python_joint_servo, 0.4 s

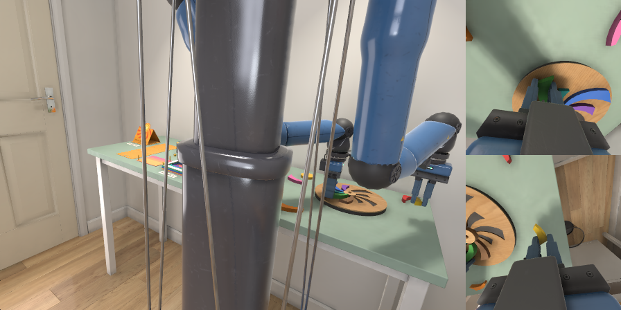R joints 36 0 111 0 -111 -18, 359 -418 77, 0 0 -100, -31 -95 0, 16. L joints -51 24 71 0 -94 135, 394 -173 30, 1 0 -100, 99 -11 1, 23. Torso joints 721. Base. Camera -483 -134 379, 90 34 -28, 37 -93 6
right.servo_j([0.631, -0.005, 1.938, 0.004, -1.934, -0.317])
right.gripper.move(0.016)
left.servo_j([-0.892, 0.411, 1.233, -0.003, -1.639, 2.355])
left.gripper.move(0.023)
torso.move(0.721)
base.move(0.000, 0.000, 0.000)

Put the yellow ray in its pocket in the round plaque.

right.servo_j([0.631, -0.004, 1.937, 0.004, -1.934, -0.317])
right.gripper.move(0.013)
left.servo_j([-0.893, 0.413, 1.218, -0.003, -1.628, 2.355])
left.gripper.move(0.020)
